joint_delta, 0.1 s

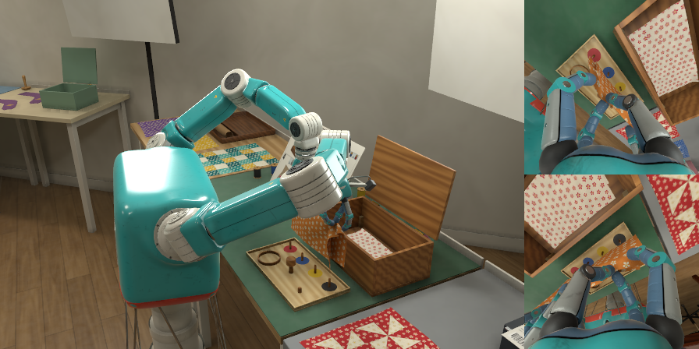R joints 120 65 -95 107 -62 82 44, 433 -197 197, 3 1 -100, -95 -31 -3, 0, tips 0 -3 121, 37 0 123, 0 10 120, -76 0 122. L joints 135 23 -102 80 -45 75 89, 413 -45 198, 2 1 -100, 95 31 2, 0, tips 0 -2 121, 37 0 123, 0 -15 121, -75 0 122. Torso joints 330. Base. Camera -37 -1225 825, 24 88 -40, 96 -28 -3

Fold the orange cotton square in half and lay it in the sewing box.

R462489492465444469447500t500509494i501500500m500486492r500500500 L479461477451470474505500t500491493i501500500m500514493r500500500 B500500500
